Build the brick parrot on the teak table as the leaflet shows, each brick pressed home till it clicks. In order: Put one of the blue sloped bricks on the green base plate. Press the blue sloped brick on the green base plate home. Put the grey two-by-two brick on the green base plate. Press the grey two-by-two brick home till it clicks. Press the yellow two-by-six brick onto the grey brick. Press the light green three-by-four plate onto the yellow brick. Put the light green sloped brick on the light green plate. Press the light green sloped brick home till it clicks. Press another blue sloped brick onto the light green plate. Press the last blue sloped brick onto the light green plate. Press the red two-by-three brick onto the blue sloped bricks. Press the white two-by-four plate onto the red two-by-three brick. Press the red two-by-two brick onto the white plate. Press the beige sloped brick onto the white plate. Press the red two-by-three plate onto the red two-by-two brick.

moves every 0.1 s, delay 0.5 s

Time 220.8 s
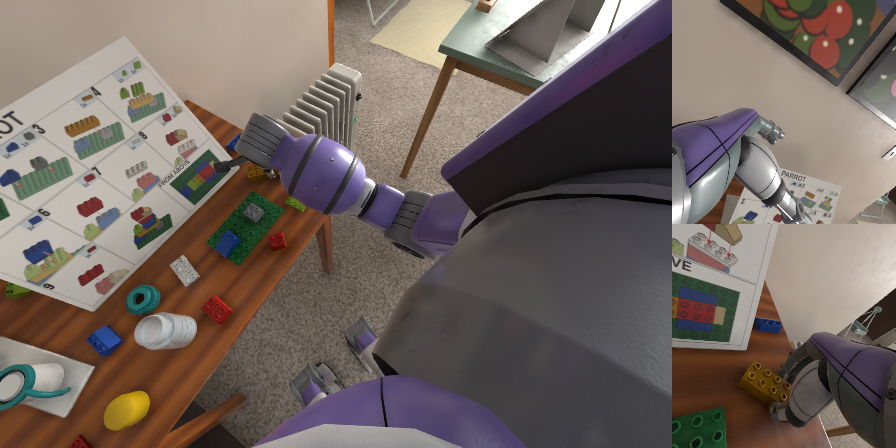C566 R456629345500600500469500595026t515526624i523566625m506566625r490540564e532596291 L378520246537539584591504458096t515512623i524395624m506394625r490460566e410564159 E460566

R500495500
R500485500
R499475496501496501500r500501498
R497470487502489502500e508497507
R495472476503484502500
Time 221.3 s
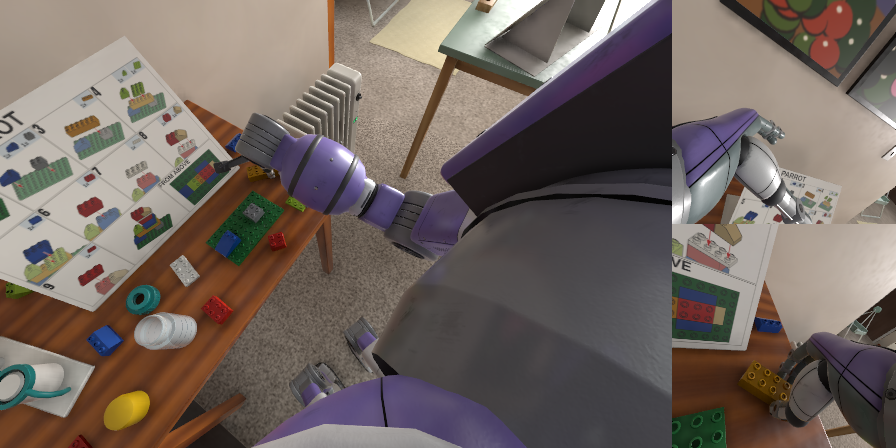C566 R456629345500600500470500595025t515526624i524566625m506566625r490540560e532596291 L378520246537539584591504458096t515512623i524395624m506394625r490460566e410564159 E460566

R492479466503481502500r500501499
R490487460502481501500
R489491457501481501500
R489495458500481500500
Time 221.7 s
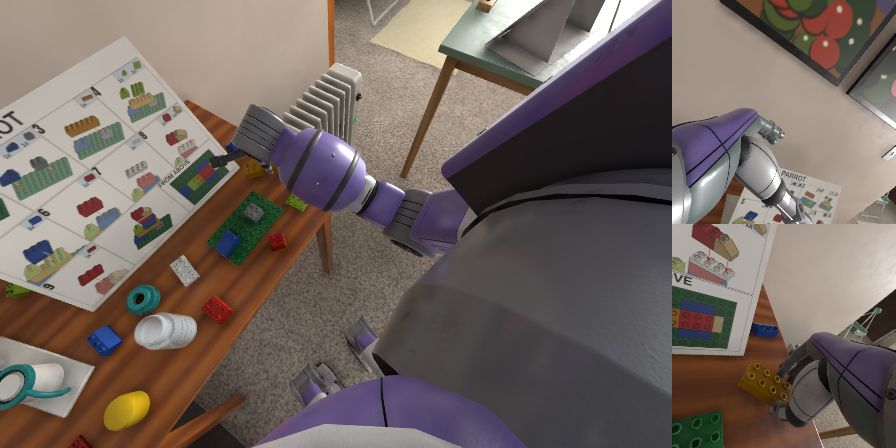C566 R456624344499600500467499595025t515526624i524566625m506566625r490541558e532595292 L378520246537539584591504458096t515512623i524395624m506394625r490460566e410564159 E460566

R489498458498481498500
R489502462498481497500
R491509471498482497500
R495516481498485497500
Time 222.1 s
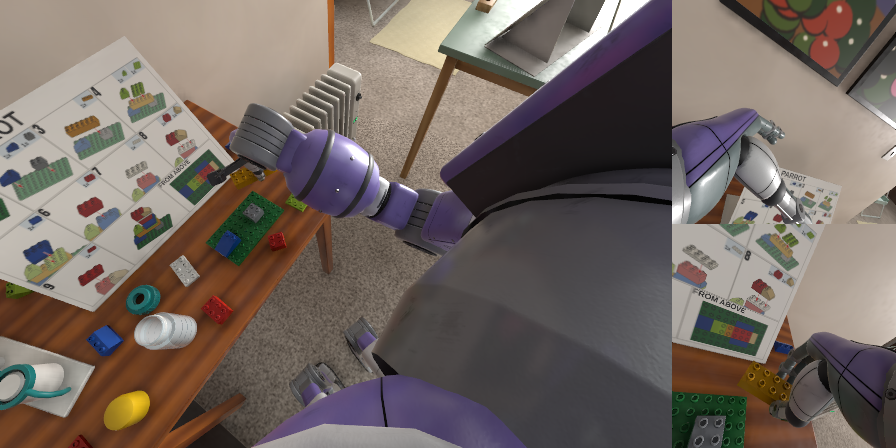C566 R453614331496600504444494583025t515526624i524566625m506566625r490543556e536596292 L378520246537539584591504458096t515512623i524395624m506394625r490460566e410564159 E460566

R498518492498492498500
R500514498
R500507500
hold
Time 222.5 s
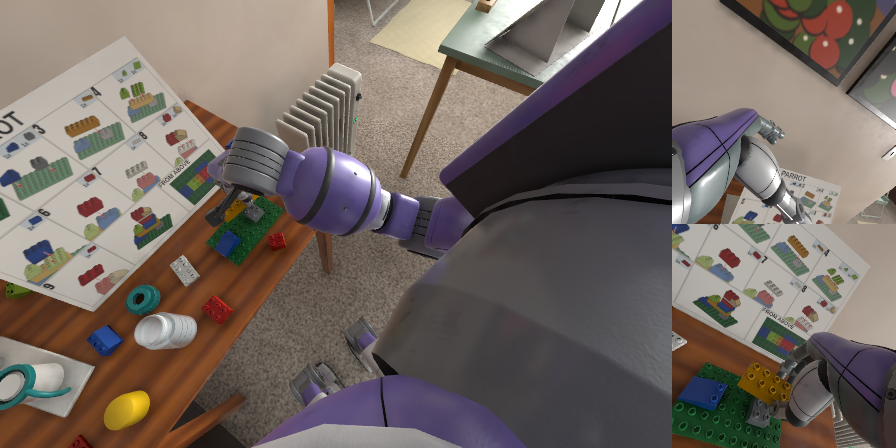C566 R448613313497600503423496564025t515526624i524566625m506566625r490543556e537597290 L378520246537539584591504458096t515512623i524395624m506394625r490460566e410564159 E460566

hold
R500502501
R500504502
R500505502
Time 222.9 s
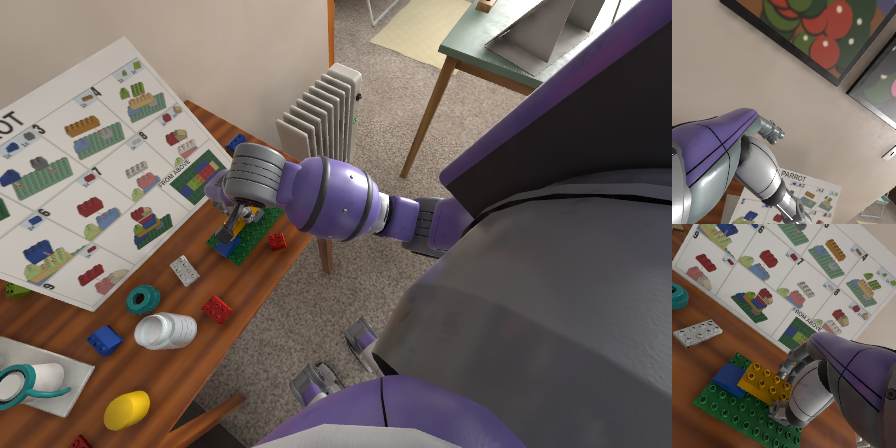C566 R447620308500600500415500553025t515526624i524566625m506566625r490543556e538597290 L378520246537539584591504458096t515512623i524395624m506394625r490460566e410564159 E460566

R500505502
R500503501
R499502500
hold
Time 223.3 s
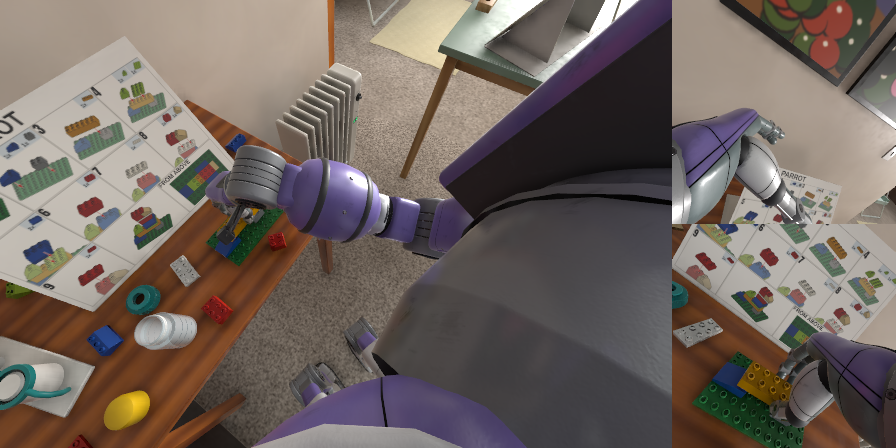C566 R447621309500600500415500553025t515526624i524566625m506566625r490543556e538597290 L378520246537539584591504458096t515512623i524395624m506394625r490460566e410564159 E460566

R500502499
hold
R501502498
R501502499
R501502500
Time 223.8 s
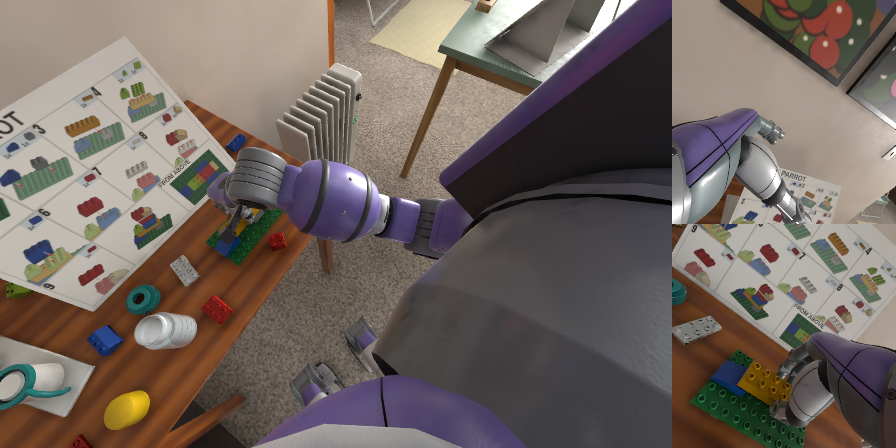C566 R447622309500600500415500553025t515526624i524566625m506566625r490543556e539597290 L378520246537539584591504458096t515512623i524395624m506394625r490460566e410564159 E460566

R501505500
R500508500i496479491
R500512500
R501516500
R501514501
Ri499481493
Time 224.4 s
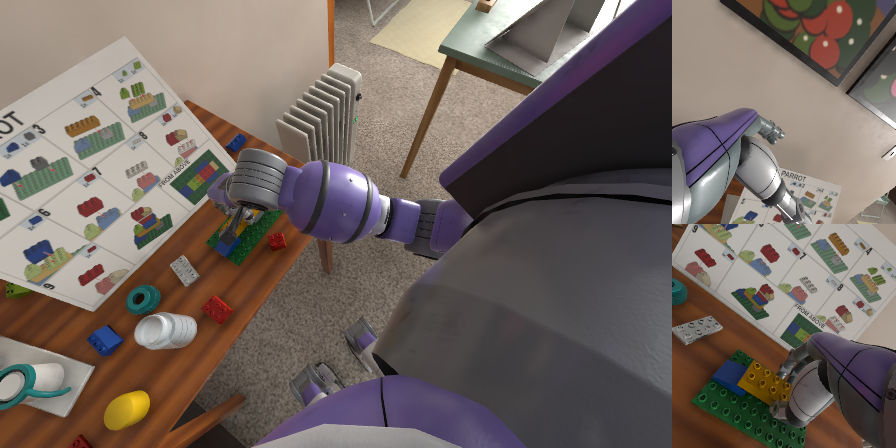C566 R447622309500600500415500553025t515526624i524566625m506566625r490543556e539597289 L378520246537539584591504458096t515512623i524395624m506394625r490460566e410564159 E460566

hold
hold
R501506500
R501500500e501499504
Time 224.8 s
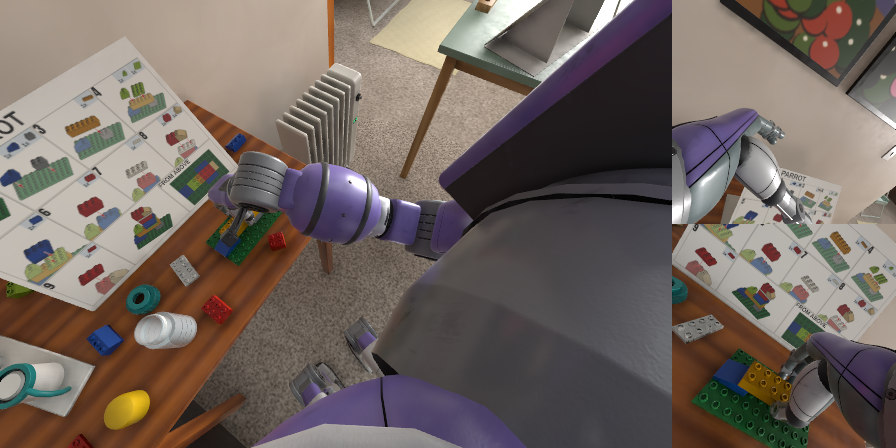C566 R446624309499600500415499553025t514525624i522565624m505565624r490543556e539597289 L378520246537539584591504458096t515512623i524395624m506394625r490460566e410564160 E460566

R501499500
hold
hold
R500500500
hold
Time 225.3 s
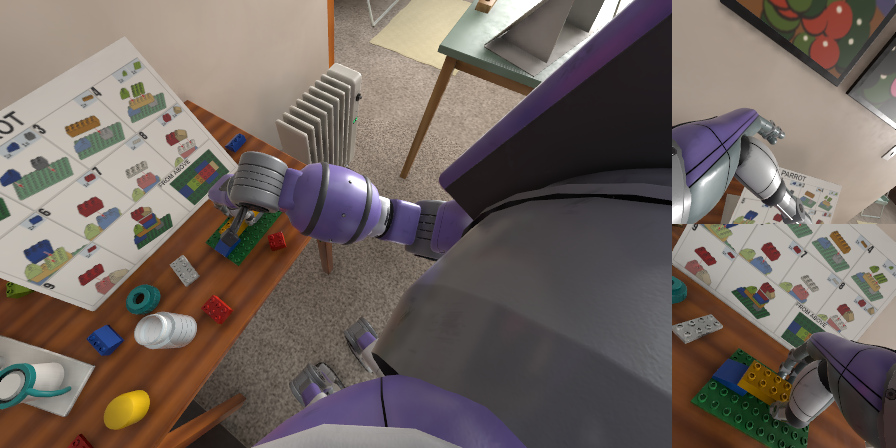C566 R446623309499600500415499553025t515525624i524565624m506565624r490543556e539597289 L378520246537539584591504458096t515512623i524395624m506394625r490460566e410564159 E460566

Rt503527491i498488497m500487495
Rt500505499i500498499m500498499
R500499500t500499500i500501500m500501500
Rt500499500i500501500m500501500
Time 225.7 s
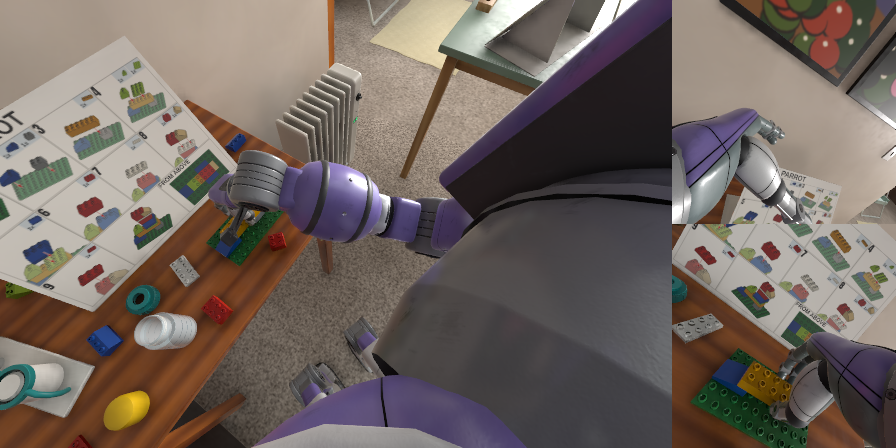C566 R447623309500600500415500553025t515525624i524565624m506565624r490543556e539597290 L378520246537539584591504458096t515512623i524395624m506394625r490460566e410564159 E460566

Rt500499500i500502500m500502500
R500499500t500499500i500502500m500502500
R500497500t500493499i500508500m500508500r500499503
R500491500t500494500i500508501r500498506
R500487500t500497500i500505501r500498508
R499485500
R500487500r500499504
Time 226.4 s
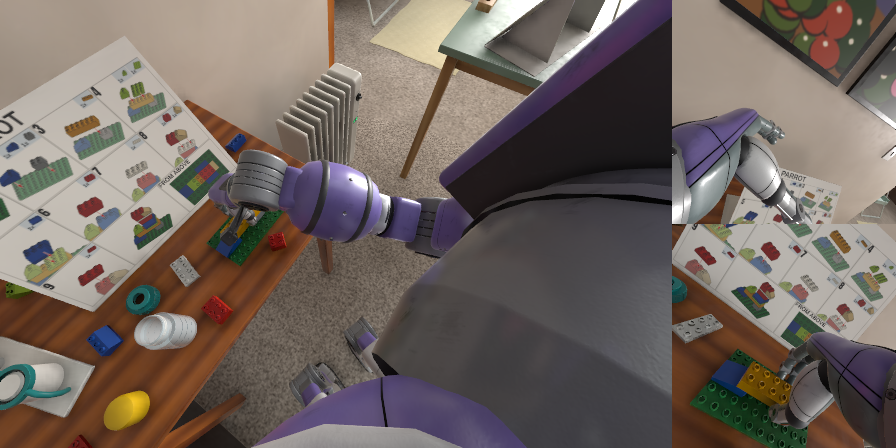C566 R447623309500600500415500553030t515522624i524567625m506567625r490543556e539596290 L378520246537539584591504458096t515512623i524395624m506394625r490460566e410564159 E460566

Rt500501500
R500499500i499500500r500500502
hold
hold
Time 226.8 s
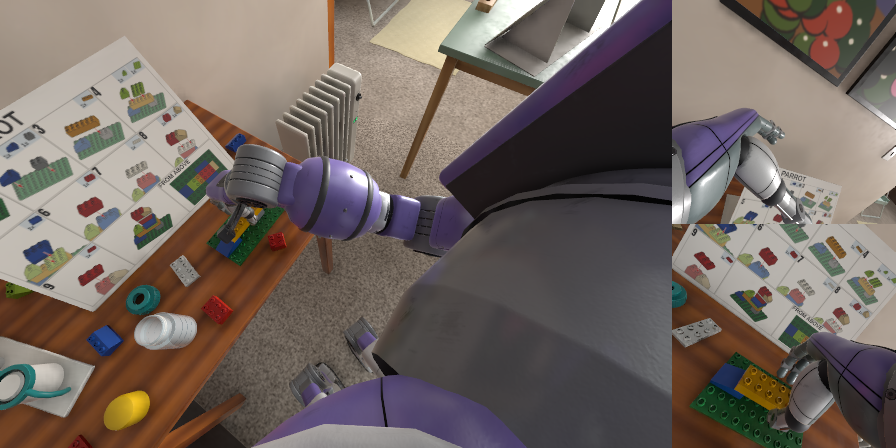C566 R447620309500600500415500553044t515516624i524575625m506575625r490541561e538596291 L378520246537539584591504458096t515512623i524395624m506394625r490460566e410564159 E460566

Ri500501500
Rt500495501i499507501m500492497
Rt500485502i496518502m499476482
Rt501476500i494525499m499472466
Rt500476498i494522497m500479459
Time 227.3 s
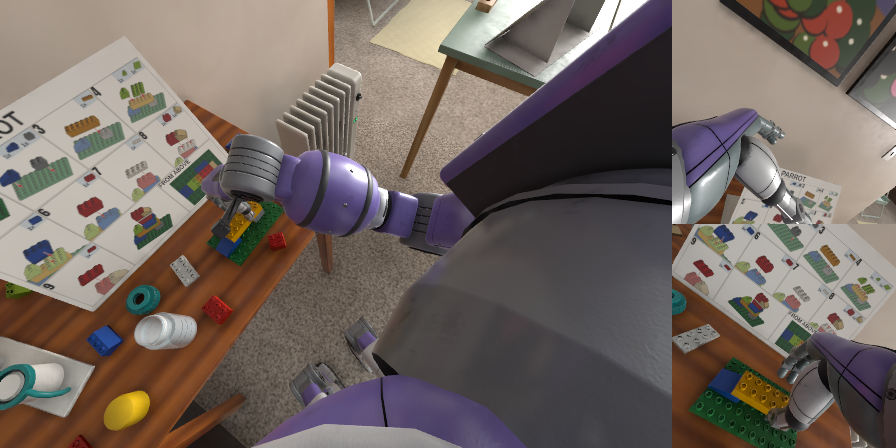C566 R447616309500600500415500553042t515518624i523575625m506575625r490540566e537596292 L378520246537539584591504458096t515512623i524395624m506394625r490460566e410564159 E460566

Rt500484497i495513496m501492472
Rt500492498i497506498m501497487
Rm501498493
Rm500499495
hold
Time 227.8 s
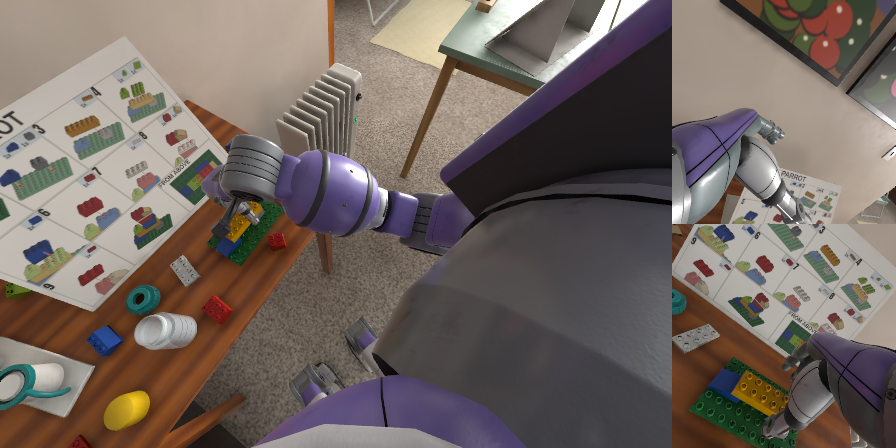C566 R447616309500600500415500553062t515496625i518600626m505546592r490540566e537596292 L378520246537539584591504458096t515512623i524395624m506394625r490460566e410564159 E460566

Rt500505501i500494502
R500492500t500511502i500488502
R501481500500499501500t500515501i500484500
R510477505503499506500t500513497i500488497
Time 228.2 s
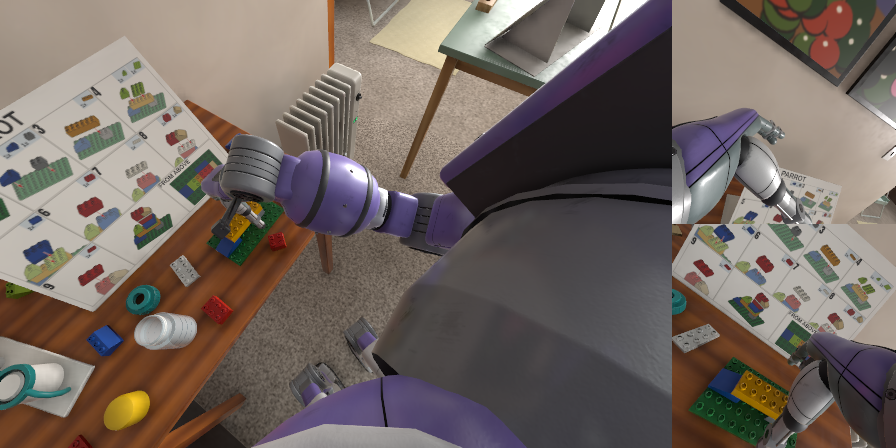C566 R447616309500600500415500553072t515488623i515606623m506543577r490540566e537596292 L378520246537539584591504458096t515512623i524395624m506394625r490460566e410564159 E460566

R525481513507499511500t500510492i500490489
R538491520510499514500t500509487i500495492
R545503523512499515500t500503494i500496492
R546511525507498507500t500504493i500497494
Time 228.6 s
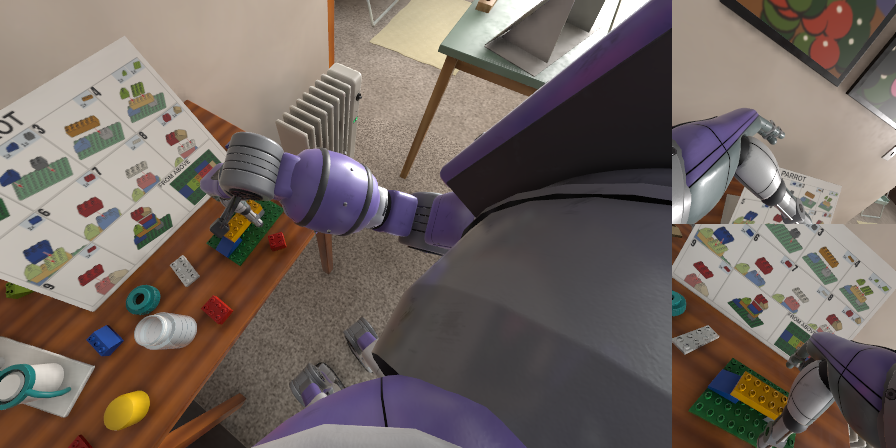C566 R447614309500600500415500553060t515495624i515597626m506543574r490540566e537596292 L378520246537539584591504458096t515512623i524395624m506394625r490460566e410564159 E460566

R543515525500498495500t500504498i500496498
R532520522494498488500t500502497i500500499
R522525517490498486500t500500498i500500499
R512524511490499488500
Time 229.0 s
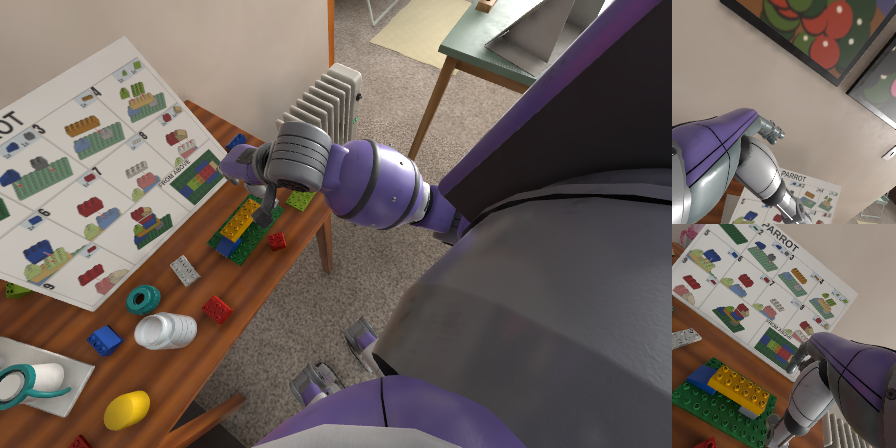C566 R458608316484598511416480551038t515510615i515584616m506543574r490540566e551594293 L378520246537539584591504458096t515512623i524395624m506394625r490460566e410564159 E460566

R505521504493500493500
R501514501497500497500
hold
hold
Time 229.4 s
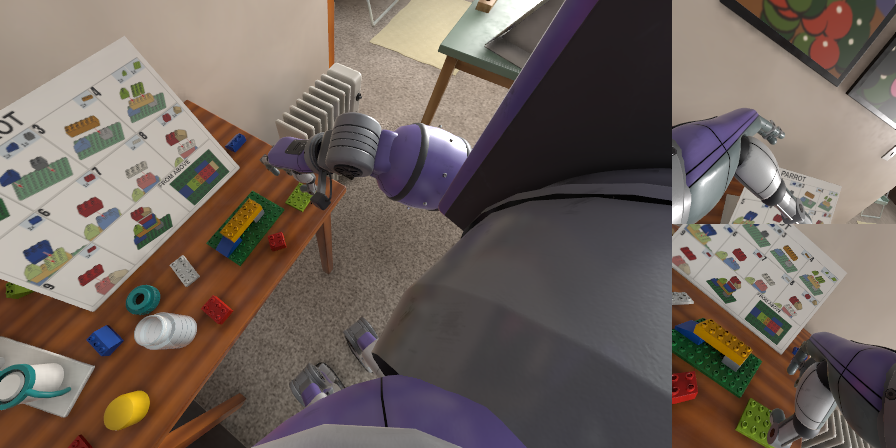C566 R474615325490599509413487548034t515513611i515581613m506543574r490540566e573584296 L378520246537539584591504458096t515512623i524395624m506394625r490460566e410564159 E460566

R500510500500500499500
R500520500
R500523499
R500520500
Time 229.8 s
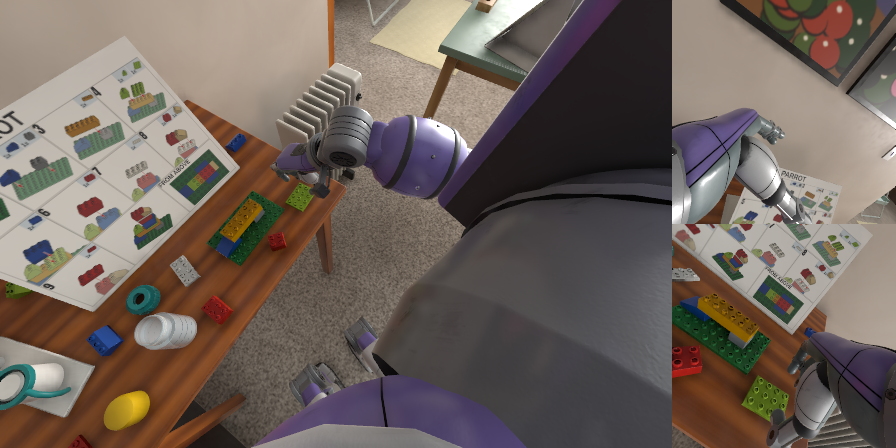C566 R477623327499600500412499548034t515513610i515581611m506543574r490540566e571583300 L378520246537539584591504458096t515512623i524395624m506394625r490460566e410564159 E460566

R500514500
R500510500
R500506500
R500502500
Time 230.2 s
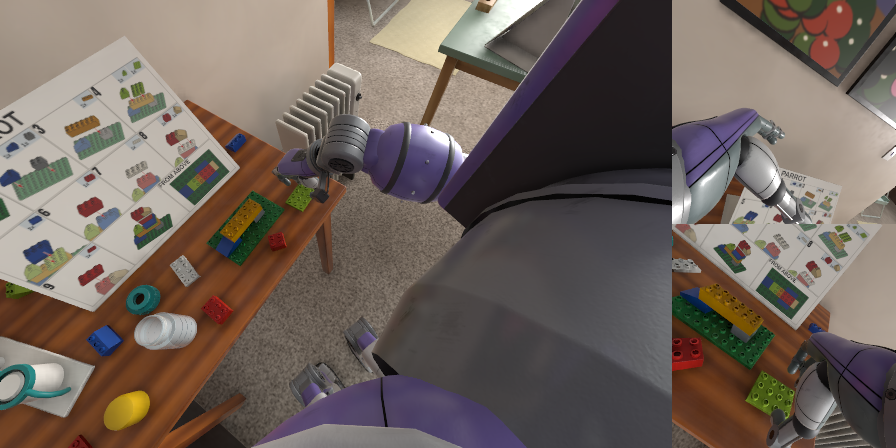C566 R477628327501600500412501548034t515513610i515581611m506543574r490540566e571584299 L378520246537539584591504458096t515512623i524395624m506394625r490460566e410564159 E460566

hold
hold
Rt501505497i501496497
hold
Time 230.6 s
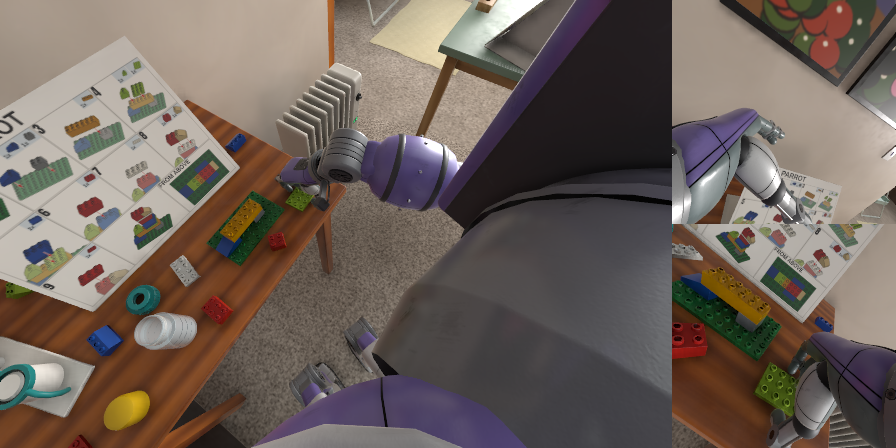C566 R477634327500600500412500548034t515513610i515580611m506543574r490540566e570585297 L378520246537539584591504458096t515512623i524395624m506394625r490460566e410564159 E460566

Ri501496497
Rt500504499i500497499
Rt501506499i501495500
Rt500501500i500499500
Rt500503499i500497499m500500499r500500499
Rt500504499m500500497r500500497
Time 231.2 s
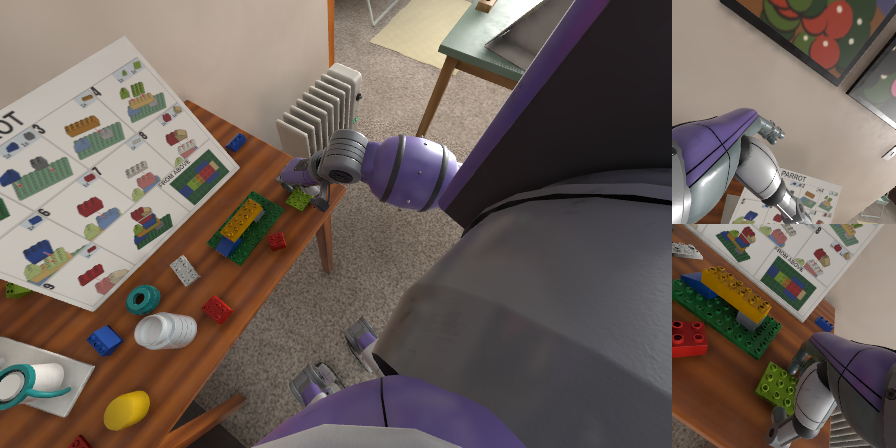C566 R477634327500600500412500548029t516516608i516577608m506543574r490540566e570585296 L378520246537539584591504458096t515512623i524395624m506394625r490460566e410564159 E460566

Ri501496499
R500501500t500505499m500500497r500500497
Ri501495499m500500497r500500497
R500502500m500500497
Rm501500497r500500497
hold
R500503500m500500497r500501497
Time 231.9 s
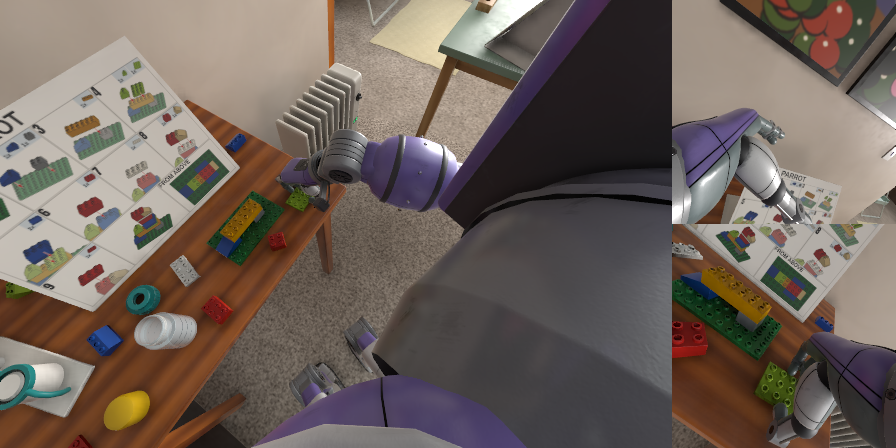C566 R477634327500600500412500548026t516518607i516575608m506543572r490540564e570585296 L378520246537539584591504458096t515512623i524395624m506394625r490460566e410564159 E460566

hold
Rm500500497r500501498
hold
Rm500501498r500501498
hold
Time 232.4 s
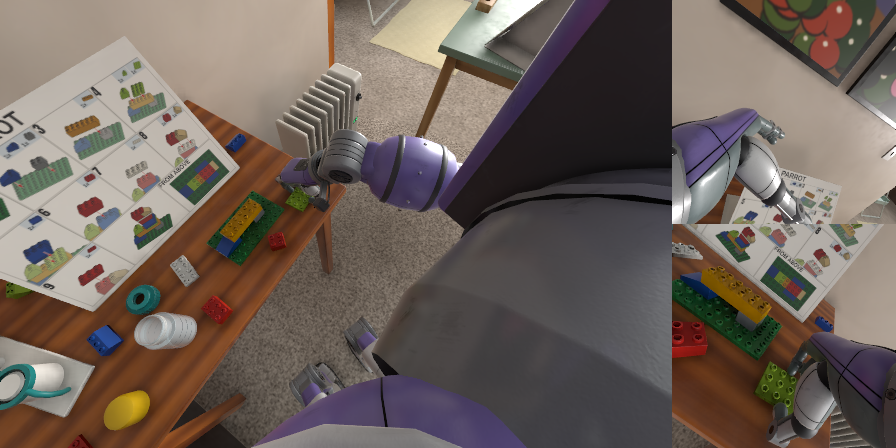C566 R477634327500600500412500548026t516518607i517575608m507544568r490540559e570585296 L378520246537539584591504458096t515512623i524395624m506394625r490460566e410564159 E460566

hold
R500493500
R500484500500498500500
R500480500501493501500
R500482499502488502500
R497482498503484503500
R495484497503482503500
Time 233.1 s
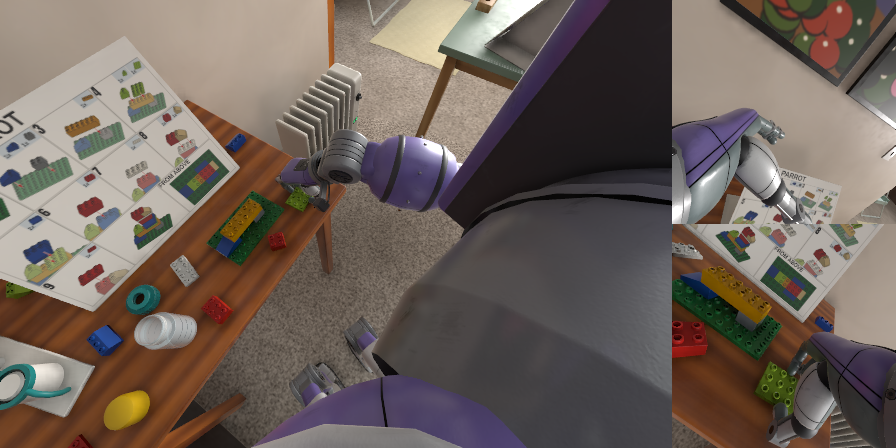C566 R477634327500600500412500548027t516518607i517575607m506545564r490542556e570586296 L378520246537539584591504458096t515512623i524395624m506394625r490460566e410564159 E460566

R492486495504481502500
R490488494504481502500
R488490494502482501500
R488491494501482499500
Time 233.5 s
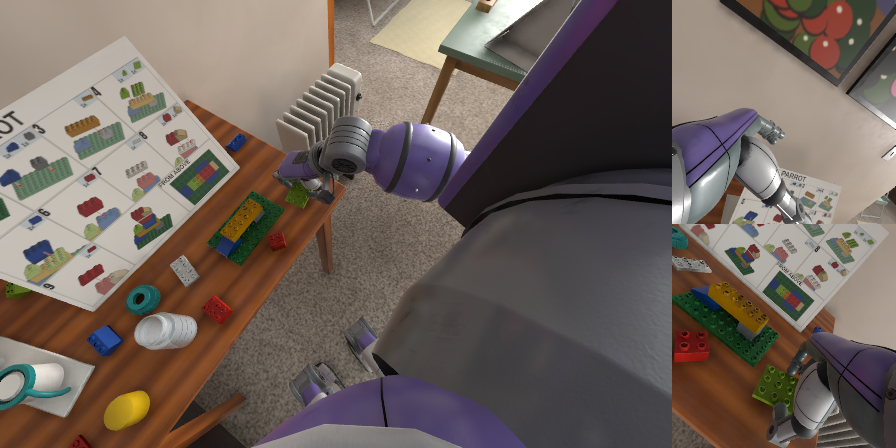C566 R477627327499600502408498540027t516518607i517575608m506545563r490542556e572582300 L378520246537539584591504458096t515512623i524395624m506394625r490460566e410564159 E460566

R486491494500481497500
R485492493498481496500
R485493493497482496500
R485494493497482496500
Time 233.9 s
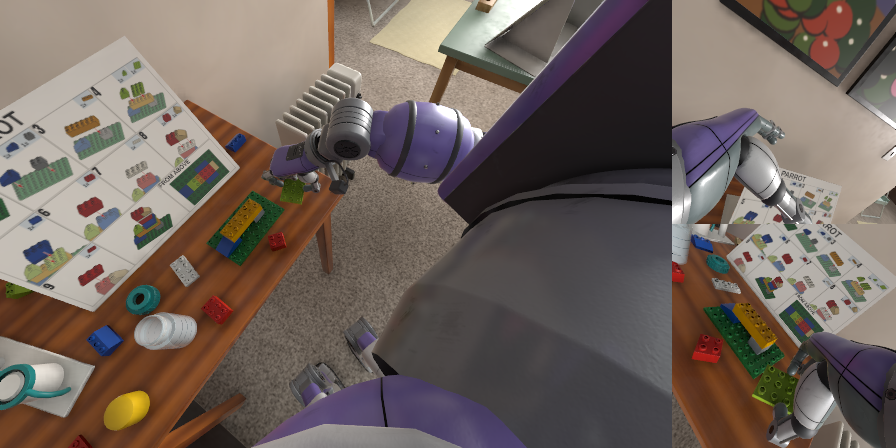C566 R473621325494600507401493512027t516518607i517575608m506545563r490542556e573576307 L378520246537539584591504458096t515512623i524395624m506394625r490460566e410564159 E460566

R485494493497481496500
R486494493497482496500
R485494493497482496500
R484495493497482496500
